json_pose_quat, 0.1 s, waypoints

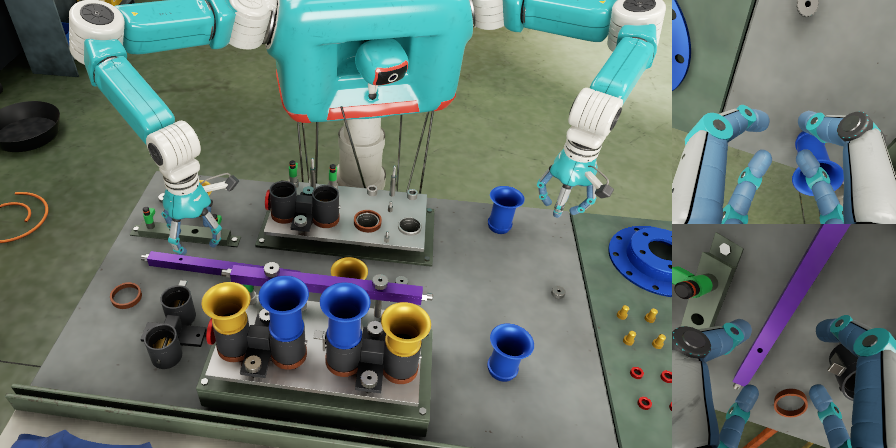R 429 -425 108, 0 0 -100, 83 -56 0, 68, tips 0 -41 123, 41 0 123, 0 40 123, -40 0 123. L 503 290 148, -1 0 -100, 78 -63 -1, 34, tips 0 24 123, 25 0 123, 0 -24 123, -24 0 123. Base. Camera 1278 -297 916, -71 13 -69, 17 99 0
{"right": {"position": [0.429, -0.425, 0.108], "rotation": [0.001, -0.882, -0.470, -0.003], "gripper": 0.068, "thumb": [0.000, -0.041, 0.123], "index": [0.041, 0.000, 0.123], "middle": [0.000, 0.040, 0.123], "ring": [-0.040, 0.000, 0.123]}, "left": {"position": [0.503, 0.290, 0.148], "rotation": [0.002, -0.903, -0.430, 0.005], "gripper": 0.034, "thumb": [0.000, 0.024, 0.123], "index": [0.025, 0.000, 0.123], "middle": [0.000, -0.024, 0.123], "ring": [-0.024, 0.000, 0.123]}, "base": [0.000, 0.000, 0.000]}

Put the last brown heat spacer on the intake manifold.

{"right": {"position": [0.438, -0.451, 0.103], "rotation": [-0.001, -0.907, -0.422, -0.004], "gripper": 0.070, "thumb": [0.000, -0.042, 0.123], "index": [0.042, 0.000, 0.123], "middle": [0.000, 0.041, 0.123], "ring": [-0.041, 0.000, 0.123]}, "left": {"position": [0.502, 0.296, 0.147], "rotation": [0.002, -0.903, -0.430, 0.004], "middle": [0.000, -0.023, 0.122]}}
